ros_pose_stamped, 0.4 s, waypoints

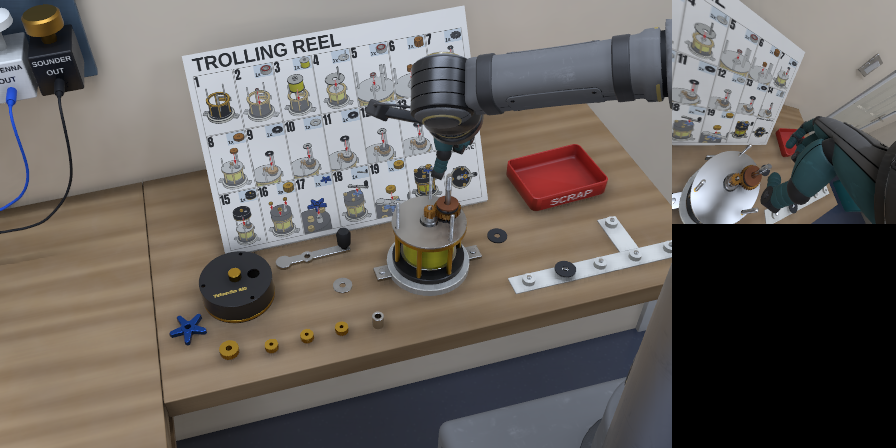R 489 66 1013, 6 7 -100, 72 -69 0, 25, tips 13 13 91, 13 65 91, 5 36 62. Base. Camera -220 350 1658, 70 -13 -70, -23 -97 -6
pose: {position: {x: 0.4889, y: 0.0663, z: 1.0132}, orientation: {x: -0.918, y: -0.393, z: -0.040, w: 0.018}}
gripper: {position: 0.0247}
thumb: {thumb_x: 0.0133, thumb_y: 0.0134, thumb_z: 0.0909}
index: {index_x: 0.0134, index_y: 0.0649, index_z: 0.0913}
middle: {middle_x: 0.0051, middle_y: 0.0364, middle_z: 0.0620}
base: {forward: 0.0000, left: 0.0000, turn_left: 0.000}

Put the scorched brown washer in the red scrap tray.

pose: {position: {x: 0.4892, y: 0.0648, z: 0.9334}, orientation: {x: -0.919, y: -0.393, z: -0.039, w: 0.018}}
gripper: {position: 0.0245}
thumb: {thumb_x: 0.0129, thumb_y: 0.0129, thumb_z: 0.0909}
index: {index_x: 0.0133, index_y: 0.0647, index_z: 0.0912}
middle: {middle_x: 0.0051, middle_y: 0.0364, middle_z: 0.0621}
base: {forward: 0.0000, left: -0.0001, turn_left: 0.000}
